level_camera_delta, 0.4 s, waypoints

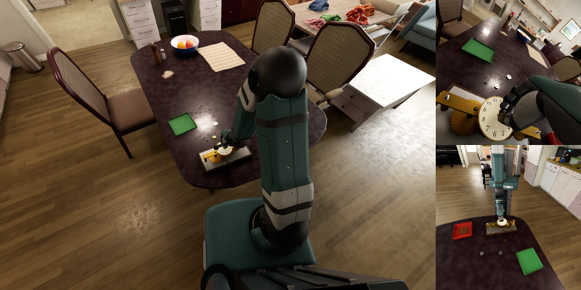R 34 740 476, -9 100 -3, -14 2 99, 6, tips 15 35 124, 23 56 125, 6 56 124. Base. Camera 863, 0 84 54, 100 0 0

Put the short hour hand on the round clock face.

R501499499501487491494t500515495i498492497m500493497 B500500500
